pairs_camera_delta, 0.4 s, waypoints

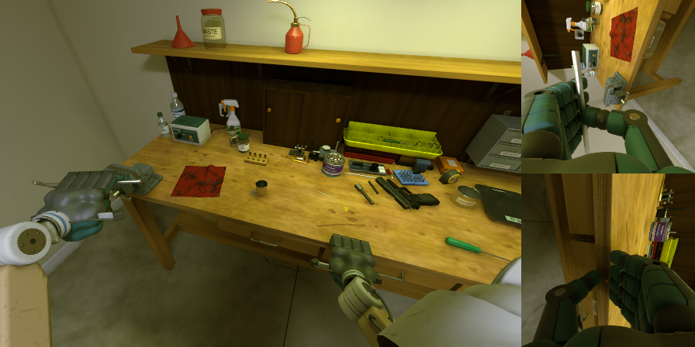R 292 267 751, 25 -10 96, 16 -98 -14, 14, tips 0 -27 182, 43 13 184, 14 13 184, -14 13 184, -43 13 184. L -428 63 616, -6 -22 97, 3 97 23, 0, tips 0 -29 148, 43 -48 185, 14 -48 185, -14 -48 185, -43 -48 185. Camera 695, 0 -76 -65

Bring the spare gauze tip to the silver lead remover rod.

R: position x=+1 y=+3 z=+2 rotation rx=-0.5 ry=+0.0 rz=+0.2 grip=-9 thumb thumb_x=+0 thumb_y=+10 thumb_z=-1 index index_x=+0 index_y=+0 index_z=-1 middle middle_x=+0 middle_y=+0 middle_z=-1 ring ring_x=+0 ring_y=+0 ring_z=-1 little little_x=+0 little_y=+0 little_z=-1 | L: position x=+0 y=+0 z=+0 thumb thumb_x=+0 thumb_y=-5 thumb_z=-3 index index_x=+0 index_y=+11 index_z=-1 middle middle_x=+0 middle_y=+11 middle_z=-1 ring ring_x=+0 ring_y=+11 ring_z=-1 little little_x=+0 little_y=+11 little_z=-1
